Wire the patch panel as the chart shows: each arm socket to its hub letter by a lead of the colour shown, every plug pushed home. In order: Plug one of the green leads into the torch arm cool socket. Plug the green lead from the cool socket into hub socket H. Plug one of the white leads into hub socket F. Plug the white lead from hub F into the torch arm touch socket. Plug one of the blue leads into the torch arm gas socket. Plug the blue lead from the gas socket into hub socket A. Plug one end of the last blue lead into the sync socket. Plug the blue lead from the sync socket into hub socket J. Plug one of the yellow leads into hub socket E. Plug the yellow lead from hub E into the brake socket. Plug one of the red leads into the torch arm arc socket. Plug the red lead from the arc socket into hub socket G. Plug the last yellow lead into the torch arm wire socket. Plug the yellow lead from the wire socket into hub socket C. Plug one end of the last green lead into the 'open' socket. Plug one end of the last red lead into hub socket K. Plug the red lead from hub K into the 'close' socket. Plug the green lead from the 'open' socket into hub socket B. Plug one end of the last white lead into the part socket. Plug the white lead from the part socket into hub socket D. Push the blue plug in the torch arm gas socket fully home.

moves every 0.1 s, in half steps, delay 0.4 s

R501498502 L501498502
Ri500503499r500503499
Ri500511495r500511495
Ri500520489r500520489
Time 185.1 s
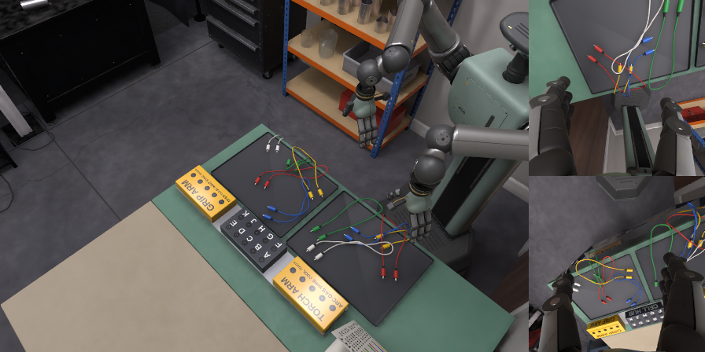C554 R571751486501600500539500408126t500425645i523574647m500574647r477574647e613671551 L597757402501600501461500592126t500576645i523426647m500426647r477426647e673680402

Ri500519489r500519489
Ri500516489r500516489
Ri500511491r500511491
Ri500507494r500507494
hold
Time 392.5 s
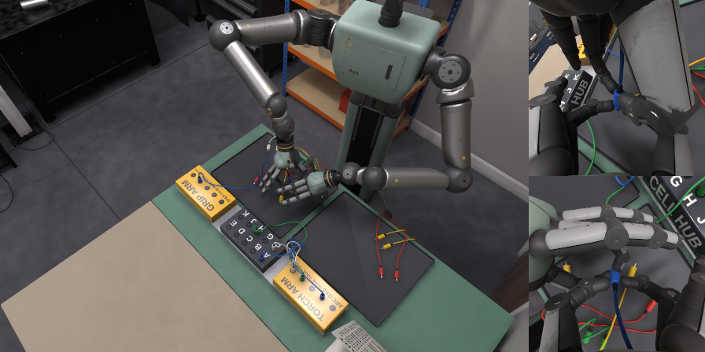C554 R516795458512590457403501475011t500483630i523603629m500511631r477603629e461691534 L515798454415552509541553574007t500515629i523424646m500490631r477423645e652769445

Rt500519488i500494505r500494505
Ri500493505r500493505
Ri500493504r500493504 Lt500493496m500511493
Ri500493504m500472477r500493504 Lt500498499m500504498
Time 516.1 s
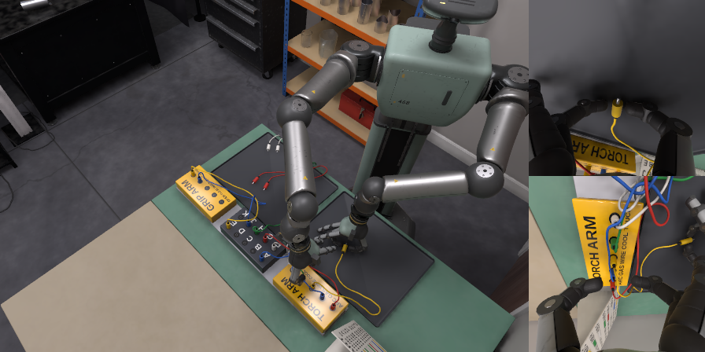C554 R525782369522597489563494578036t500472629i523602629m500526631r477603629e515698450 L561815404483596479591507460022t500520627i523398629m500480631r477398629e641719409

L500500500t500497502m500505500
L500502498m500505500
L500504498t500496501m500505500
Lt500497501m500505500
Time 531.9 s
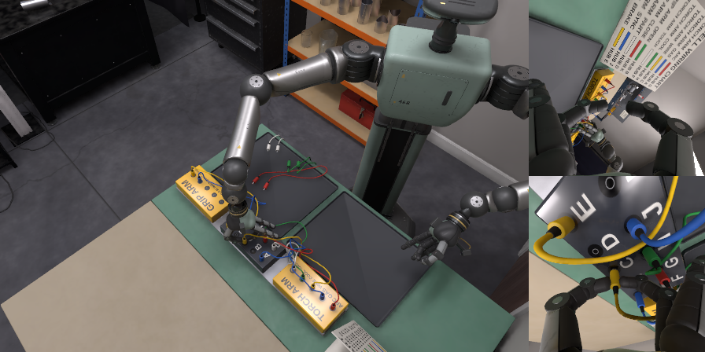C554 R476800404509598481597495523008t500484629i523603629m500510631r477604628e487708487 L605772372430543443500420440023t500521629i523400631m500481631r477398629e727709412

R501524504
R501528504
R501524504
hold
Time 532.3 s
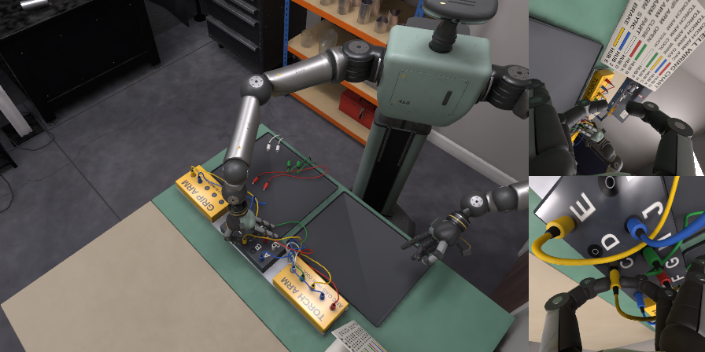C554 R476800404509598480597495523008t500484628i523603629m500510631r477604628e487708487 L605772373430543443500420440023t500521629i523400631m500481631r477398629e727709412

R501510504
R501502504
R501500504
hold
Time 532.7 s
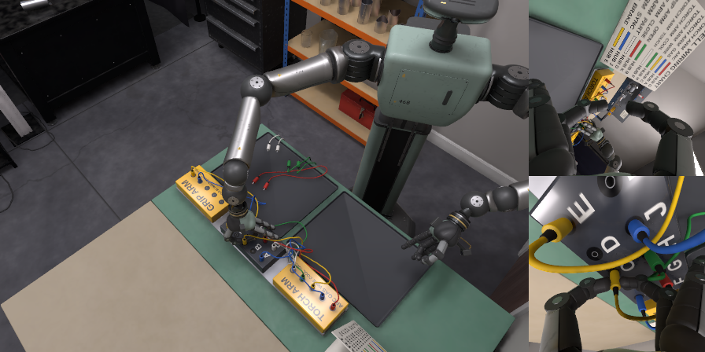C554 R476802404509598480597495523008t500484628i523603629m500510630r477605627e487709487 L605772373430543443500420440023t500521629i523400631m500481631r477398629e727709411

hold
hold
Rt500502500i500501499m500486491r500498502
Rt500498501m500508500r500497502
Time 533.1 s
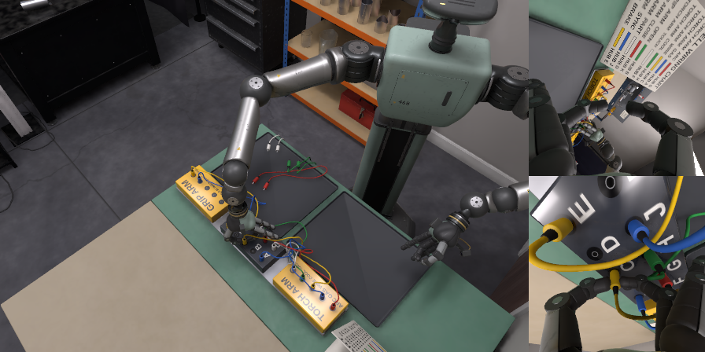C554 R476801404509598481597495523008t500484629i523603629m500510631r477605627e487709487 L605773372430543443500420440023t500521629i523400631m500481631r477398629e727709412

Rt500494501m500513499r500497503
R501502502t500490500i500501499m500519499
Rt500487501m500514500r500498502
Rt500492501m500506501
Rt500497500r500497502
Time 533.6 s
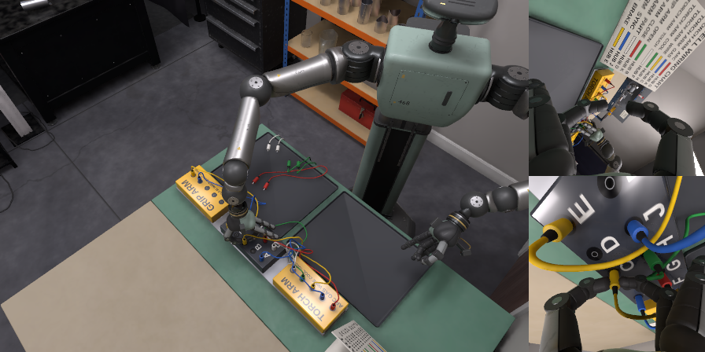C554 R476801405509598481597495523009t500483629i523602629m500510630r477604628e487709487 L605772372430543443500420440023t500521629i523400631m500481631r477398629e728709412

Rt500500499m500499500
Rm500499500
hold
hold
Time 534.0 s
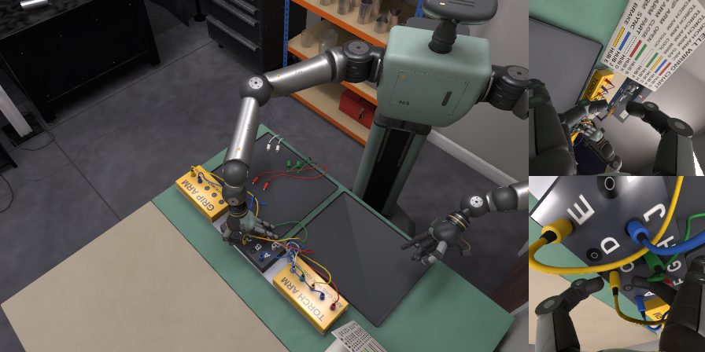C554 R476802405509598481597495523038t500472630i523602630m500527630r477603629e487709487 L605772372430543443500420440023t500521629i523400631m500481631r477398629e728709412

hold
Rr500500501
R501492504
R500484508e498488500
R498466518
R496446526r500499501
R495422530r500500499
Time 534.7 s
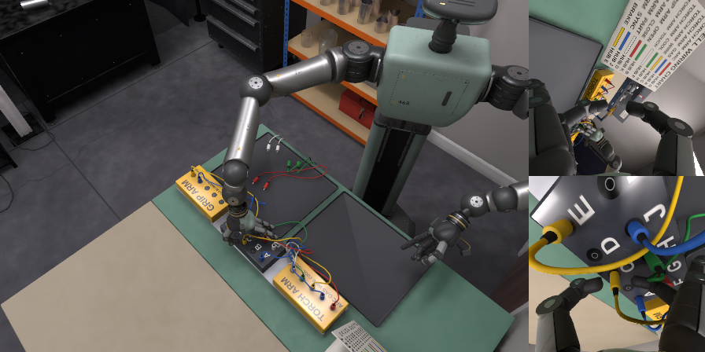C554 R476802405509598481597495523036t500472629i523602630m500526630r477603629e487708488 L605772372430543443500420440023t500521629i523400631m500481631r477398629e728709412

R497412530r500501499
R500440518
R502478507r500504497
R502498500r500503497
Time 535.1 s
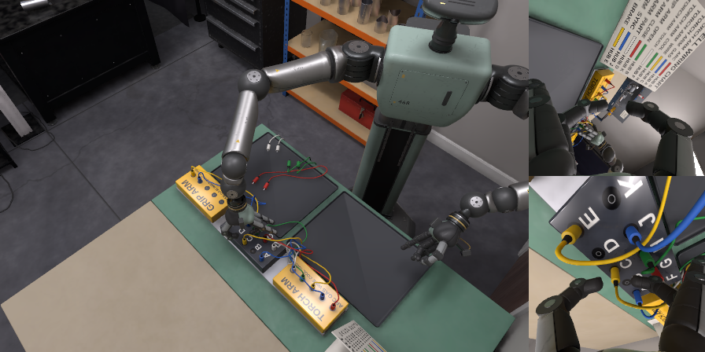C554 R475793409509598481597495523036t500472629i523602630m500526630r477602630e484703494 L605772372430543443500420440023t500521629i523400631m500481631r477398629e727709412

Rr500501499
hold
hold
B499498496
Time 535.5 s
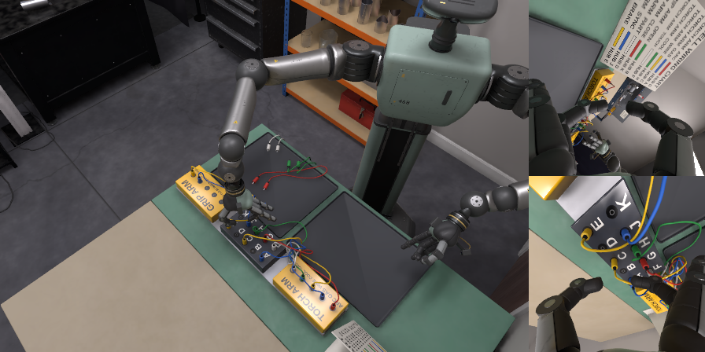C554 R475783412509598481597495523036t500472629i523602630m500526630r477602630e484701496 L605772373430543443500420440023t500521629i523400631m500481631r477398629e727709412

B497492485
B494483469
B490475454
B487469443
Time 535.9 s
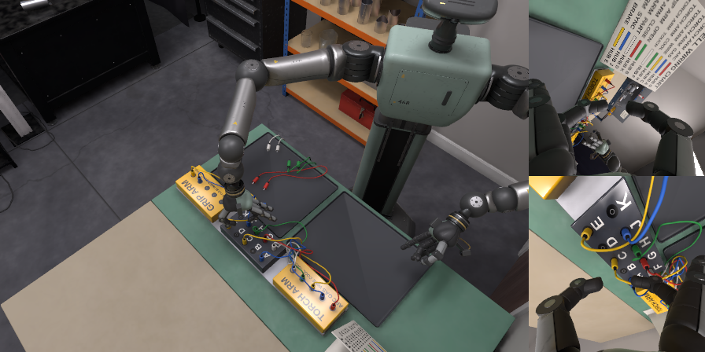C554 R474783412509598481597495523036t500472629i523602630m500526630r477603629e484701497 L605772373430543443500420440023t500521629i523400631m500481631r477398629e727709411

B485465435
B485464433
B485466435
B487470442
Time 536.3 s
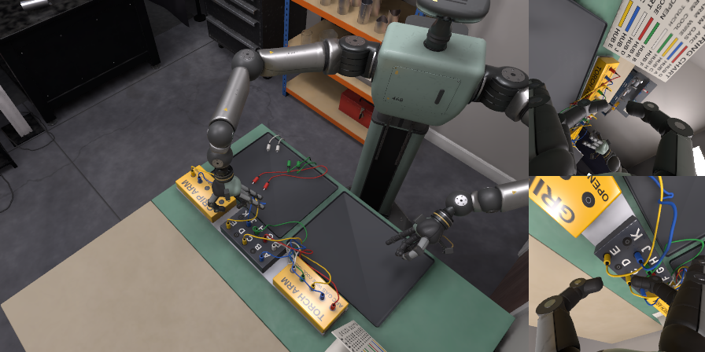C554 R457783434507598480599496512036t500472629i523602630m500526630r477602629e474701523 L583773381424543451494420440023t500521629i523400631m500481631r477398629e704709406

B490476453
B493483467
B497492484
B499494490
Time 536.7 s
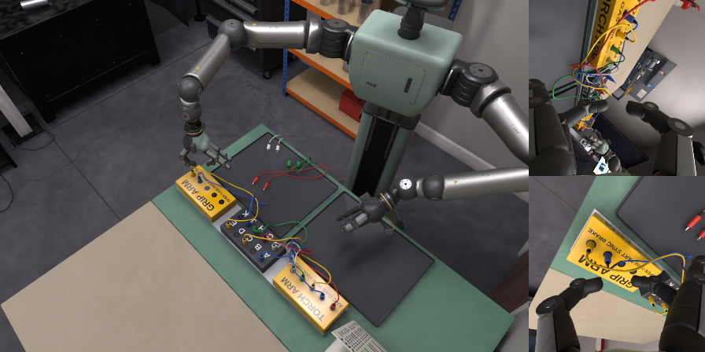C554 R431783482503598479600495492036t500472629i523602630m500526630r477602629e466701564 L543772405416543467482420443023t500521629i523400631m500481631r477398629e669709405

B500489482
B501481466
B501472451
B500465441
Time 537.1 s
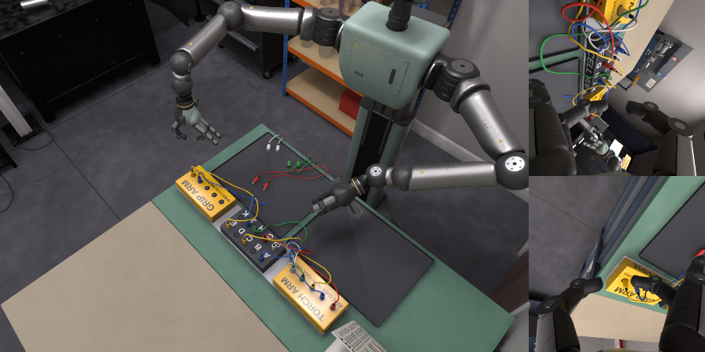C554 R423783503501598478599495484036t500472629i523602630m500526630r477602629e464701578 L529772417413543474477420445023t500521629i523400631m500481631r477398629e657709406

B500461435
B500461434
B499463437
B499467443
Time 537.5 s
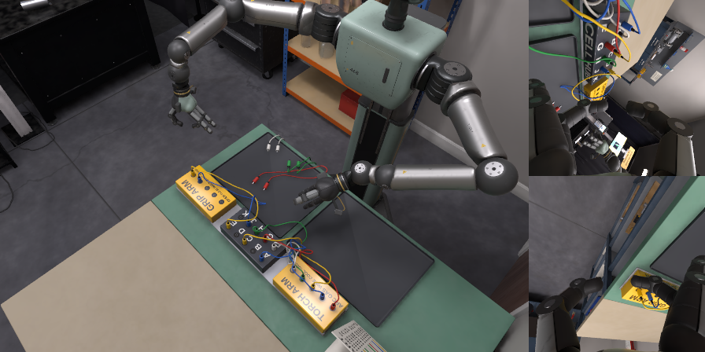C554 R413783530498598479596496472036t500472629i523602630m500526630r477602629e462701605 L508773432411543485471420448023t500521629i523400631m500481631r477398629e628709408

B500475455
B500483469
B500492485
hold
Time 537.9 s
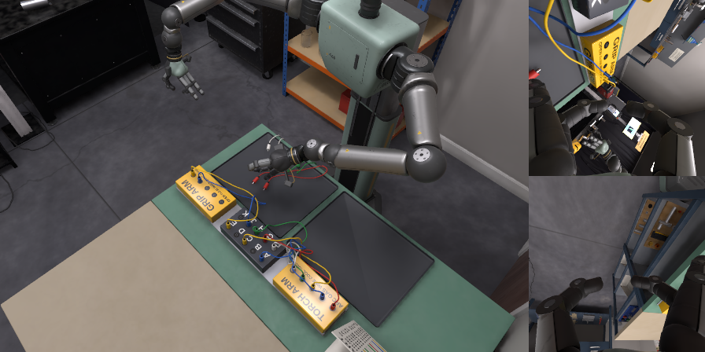C554 R401783581495598479589495454036t500472629i523602630m500526630r477602629e465701643 L475772467410543502461420455023t500521629i523400631m500481631r477398629e590709417

hold
hold
hold
hold
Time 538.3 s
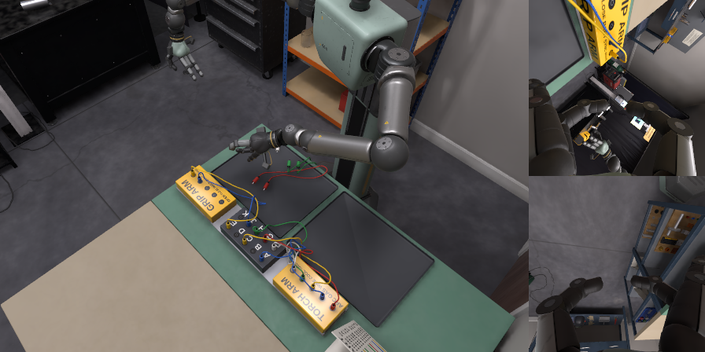C554 R400783601493598479585495447036t500472629i523602630m500526630r477602629e467701654 L465772481410543509457420458023t500521629i523400631m500481631r477398629e580709421

hold
hold
hold
R528502476500496500500t500501500i500501499m500499500
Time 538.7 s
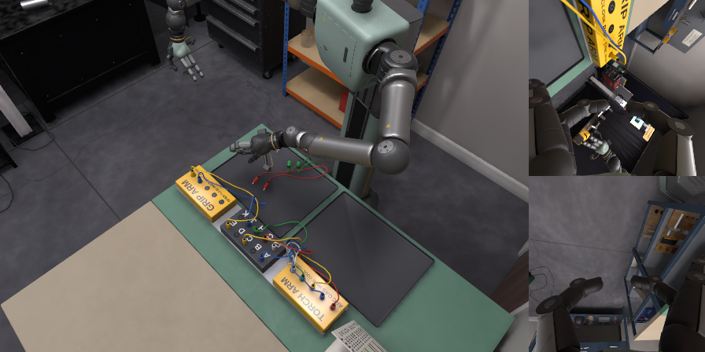C554 R401783600493598480585495447036t500472629i523602630m500526630r477602629e467701653 L465773480410543509458420458023t500521629i523400631m500481631r477398629e579709421

R554508453500492500500t500504500m500496500
R577510436500490500500t500505500m500495500
R588512426500490500500i500501499m500495500
R591514421498488500500t500503500m500496500
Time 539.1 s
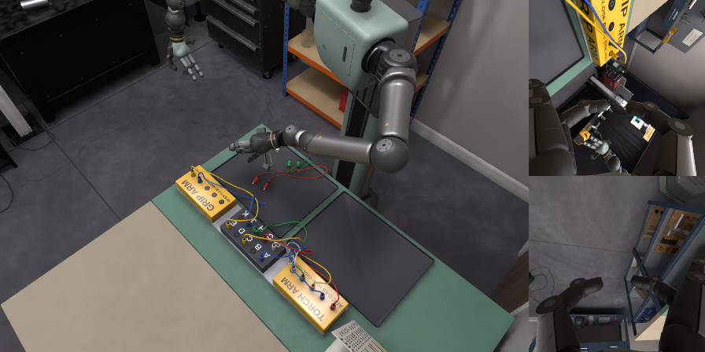C554 R401783600493598480585495447036t500472629i523602630m500526630r477602629e467701654 L465772480410543509458420458023t500521629i523400631m500481631r477398629e579709421

R591514421498486500500t500503500e492502484
R593516421499486498500t500498500m500499500
R591514421499488498500t500503498i500500499m500493497r500498502
R593514421499488498500t500500499i500502498m500499500r500500499
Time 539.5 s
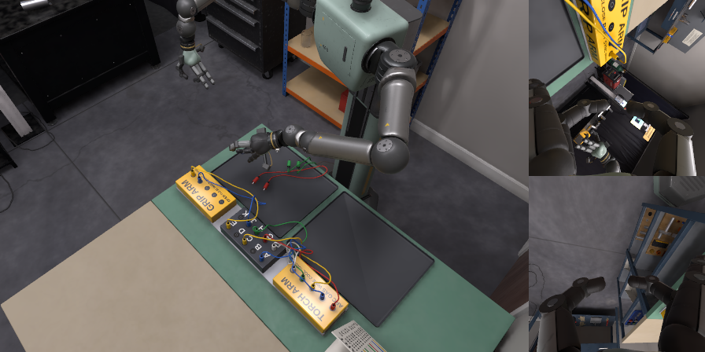C554 R418786585494598479589495454027t500476629i523601630m500521630r477602629e468703655 L465772480410543509458420458023t500521629i523400631m500481631r477398629e579709421

R591514421498488500500t500502499i500502498m500498499r500499500
R593514421498486500500t500501501i500504496m500503502r500501499e476506445
R593514421498486500500r500502498e472506436
R590514423498488500500i500503498m500502501e474510428
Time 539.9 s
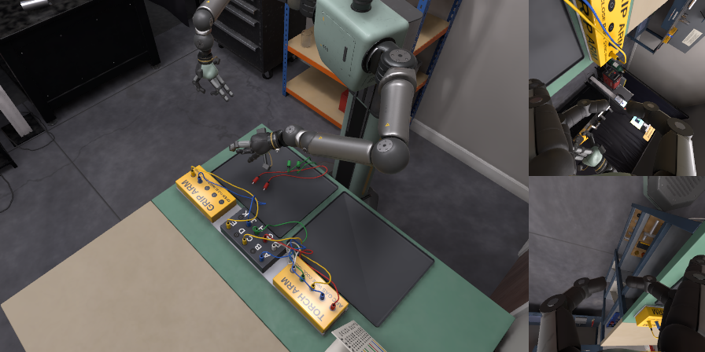C554 R438790567498598478593494463021t500478628i523599632m500517629r477602630e465705649 L465772480410543509458420458023t500521629i523400631m500481631r477398629e579709421

R591514421498488500500r500504496e476512418
R590516423498488500500i500503497r500503497e480514413
R593516421498488500500r500503498
R590514423498486500500
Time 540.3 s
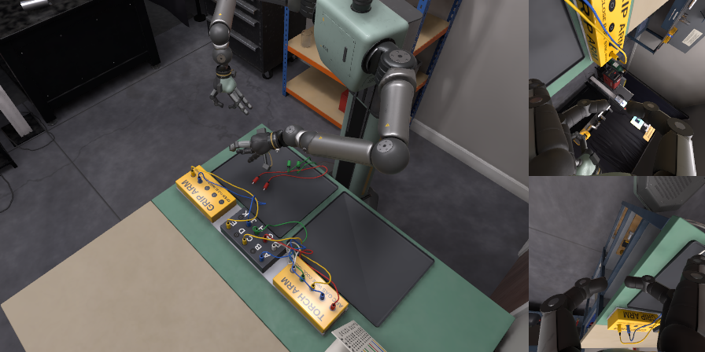C554 R458793550500597477596494472022t500479629i523599632m500518631r477599632e459706635 L465772480410543509458420458023t500521629i523400631m500481631r477398629e579709421

R592514423498486500500r500504496
R590514423498488500500r500502498
R593514421498488500500e513518386
R592514423498488500500e520516390
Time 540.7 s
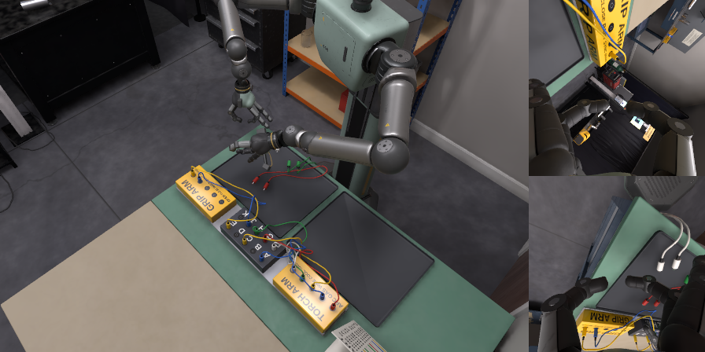C554 R478797532502597476598493481022t500479629i523602629m500519631r477600632e455710614 L465772480410543509458420458023t500521629i523400631m500481631r477398629e579709421

R588514424496488499500e526516399
R580512433496488499500
R566510446498490500500
R551508461498494500500
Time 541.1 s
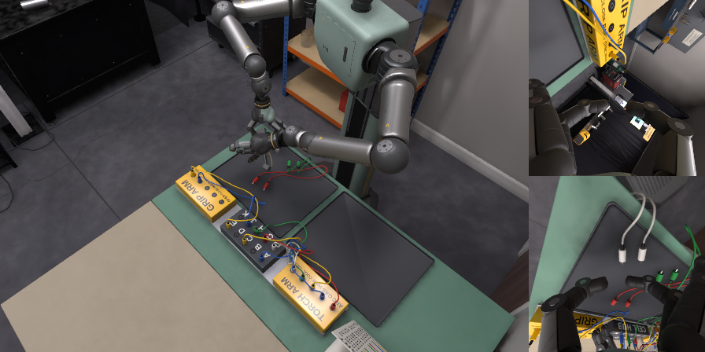C554 R498800515505597476599493491022t500479629i523603629m500519631r477602629e458714589 L465773480410543509458420458023t500521629i523400631m500481631r477398629e579709421

R533504475498496500500
R514500491
hold
R501498504
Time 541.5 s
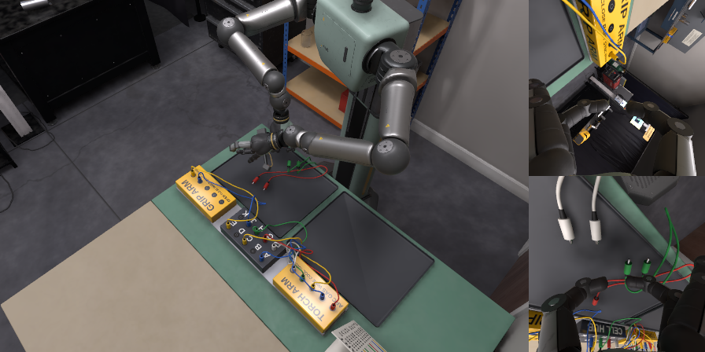C554 R514803500507597475600492499022t500479629i523603629m500519631r477602629e465717572 L465772480410543509458420458023t500521629i523400631m500481631r477398629e579709421

hold
hold
hold
hold
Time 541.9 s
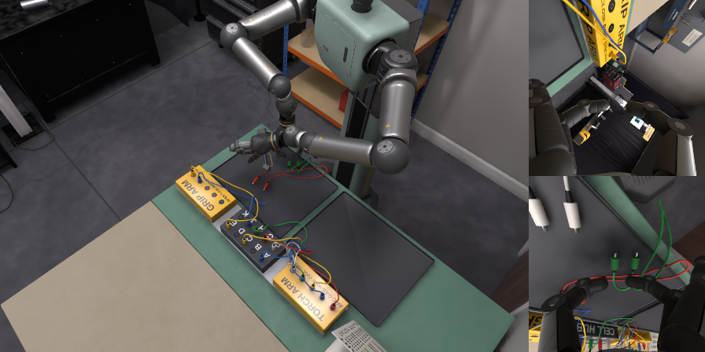C554 R517804498508596475600492500022t500479629i523603629m500519631r477602629e466717570 L465772480410543509458420458023t500521629i523400631m500481631r477398629e579709421

R499500506
hold
R499498504
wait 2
R504518501500494502500
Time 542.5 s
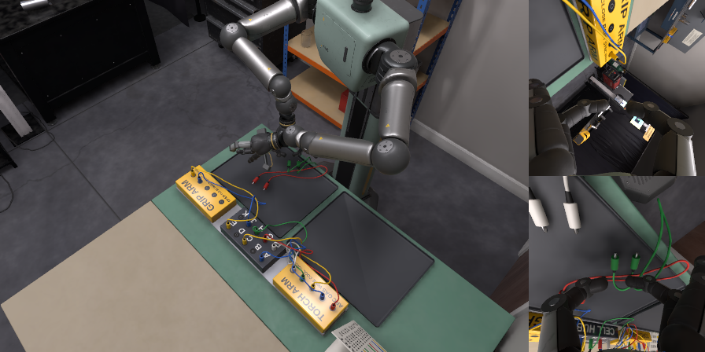C554 R517804498508596475600492500022t500479629i523603629m500519631r477602629e465717571 L465772480410543509458420458023t500521629i523400631m500481631r477398629e579709421

R506536499500490502500
R504546501500492500500
R502548500498494500500
R501542502
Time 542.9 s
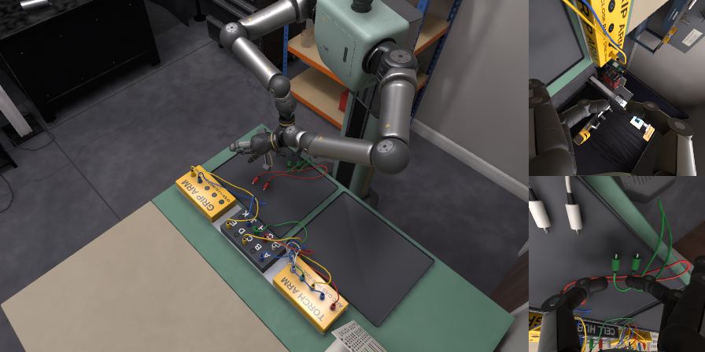C554 R517805498508596475600492502022t500479629i523603629m500519631r477602629e466718570 L465772480410543509458420458023t500521629i523400631m500481631r477398629e579709421

R501528504
R501518504
Rm500502503
hold
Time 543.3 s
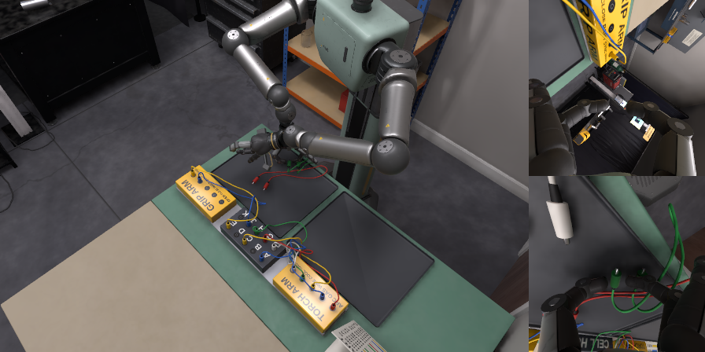C554 R518815497509596475599492507021t500479629i523603629m500518629r477602629e467724571 L465772480410543509458420458023t500521629i523400631m500481631r477398629e579709421

Rm500503504
Rt500502500
R501512504t500505500m500499503
R501508504
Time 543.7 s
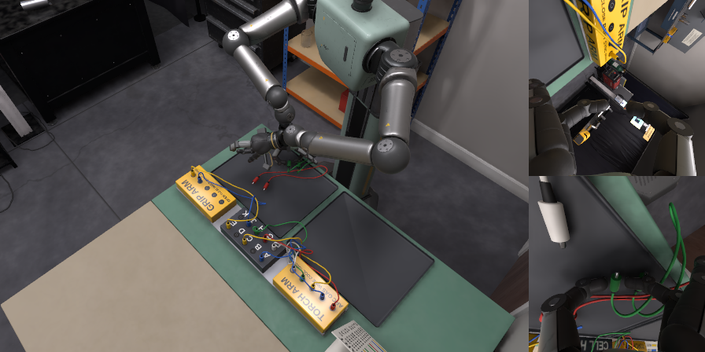C554 R518815497511596474599490507021t500479629i523603629m500518628r477602629e467725572 L465772480410543509458420458023t500521629i523400631m500481631r477398629e579709421

Rt500504500m500498502
R501510504t500504500m500497502
hold
Rt500503500
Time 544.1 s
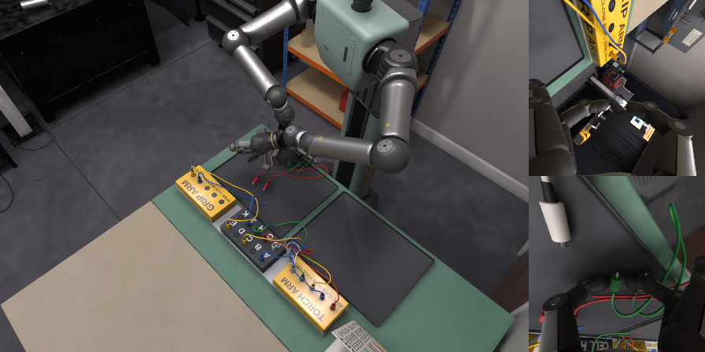C554 R518815497511596474599490507017t500483629i523603629m500517629r477602629e466725572 L465773480410543509458420458023t500521629i523400631m500481631r477398629e579709421

Rt500503500m500497501
Rt500504500
Rm500497501
Rt500499499m500501501
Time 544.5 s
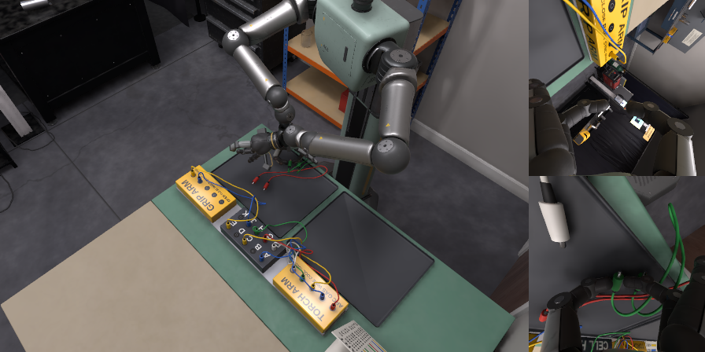C554 R518815497511596474599490507012t500486629i523603629m500516629r477602629e466725572 L465772480410543509458420458023t500521629i523400631m500481631r477398629e579709421

Rt500505495i500497503m500490495r500497502
R499510504t500511492i500494505m500481489r500494505 Lt500502500m500498500
R499504504t500510494i500494505m500484492r500494505 Lt500505500m500495500
R499494504t500510493i500494505m500484492r500494505 Lt500506500m500494500
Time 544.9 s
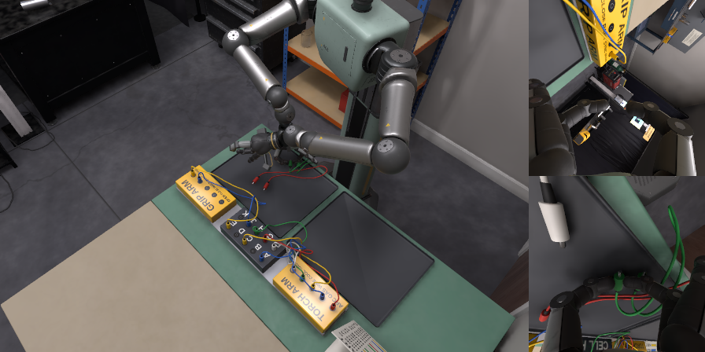C554 R518815497511596474599490507010t500488629i523603629m500516629r477602629e466725572 L465772480410543509458420458023t500521629i523400631m500481631r477398629e579709421

R501482502t500511493i500494505m500483492r500494505
R502468500t500512492i500493505m500482491r500493505e498472491
R501452502t500513491i500497502m500481489r500494504
R499446504500498500500t500514491i500499501m500479488 L503498503496502499500
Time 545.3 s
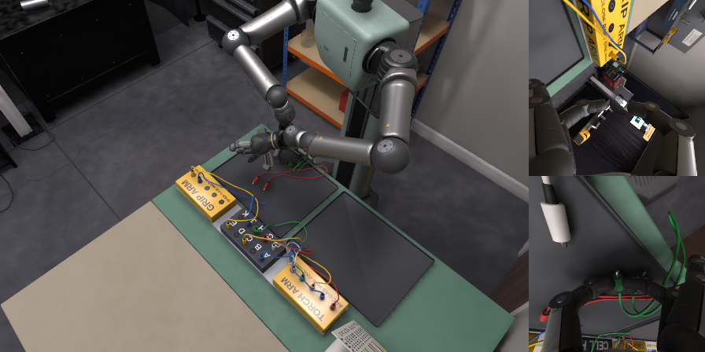C554 R518814498510596475599491507008t500489629i523597634m500514628r477596635e466724571 L465773480410543509458420458031t500525629i523400631m500477631r477398629e579709421

R480456497492486498500t500515490i500497502m500479487r500496502 L510496500480514497500
R462470489484472498500t500515489i500497502m500478486r500496502 L517494496460528497500
R445474483476460496500t500516489i500499501m500477485r500496502 L526492494442542494500e532476493
R433470478470452497500t500516488i500499501m500476484r500496502 L531490491432552494500
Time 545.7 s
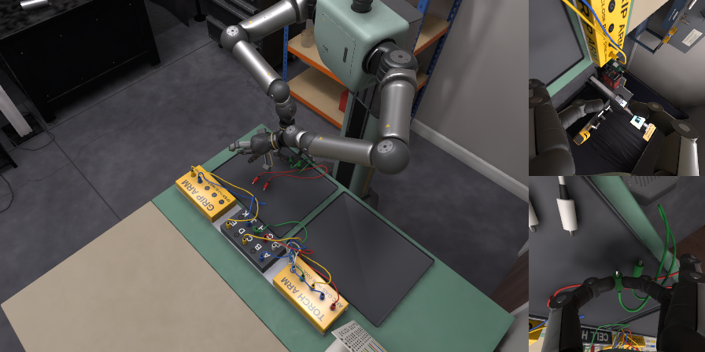C554 R518806497510596474599492507008t500489629i523592638m500514629r477589640e465718571 L465772480410543509457420459035t500527629i523400631m500474631r477398629e579709421

R429468477465450500500 L533490489431556498500
R431468477463452501500t500517487i500500499m500475482r500496502 L533488489433558498500
R431470477462454503500 L533488489434560501500e529480499
R429470477460456505500i500501499m500474481r500497501 L533488489434564503500e529486499
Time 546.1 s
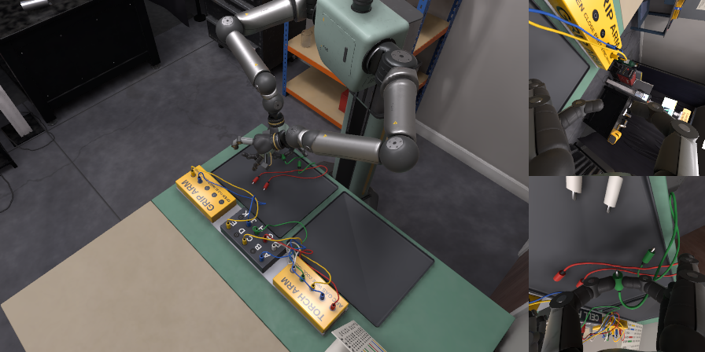C554 R506799493520591463593494536008t500489629i523590639m500514630r477584642e460716584 L471771478416551516449414507035t500527629i523400631m500474631r477398629e586703420

R431470477457458506500t500518486m500473481r500498501 L533490489437566504500
R431470477457460508500t500519486i500503498m500472480r500498501 L529494491441566504500
R439472481459464509500 L508512500453552505500
R448478485465472508500 L489530512470536503500
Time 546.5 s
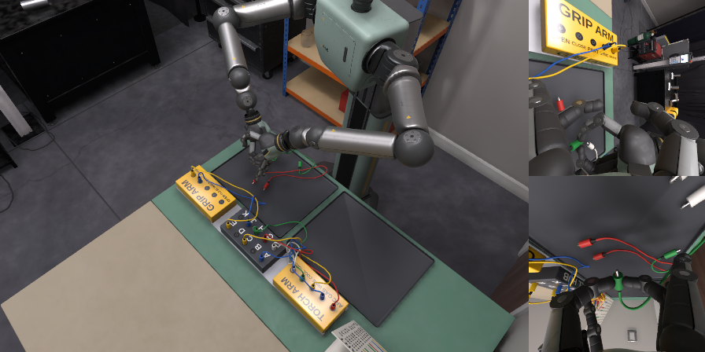C554 R491792487534579448575511566008t500489629i523586642m500514630r477580644e457716597 L478769475425561525469433568035t500527629i523400631m500474631r477398629e594698419

R462484489474480506500 L479536518485520501500
R475488492483488504500 L480528516
R490492498491494504500 L489516510
L499502506
